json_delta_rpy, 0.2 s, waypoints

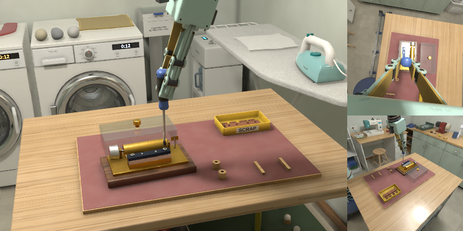R 572 -475 249, 32 -2 -95, 1 -100 2, 30. Camera 755 580 652, -17 -90 -41, -98 20 -3

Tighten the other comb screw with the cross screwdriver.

{"arm": {"position": {"x": 1.3, "y": -3.2, "z": -0.1}, "rotation": {"roll": -0.1, "pitch": -0.1, "yaw": 15.8}, "grip": 0.00}}
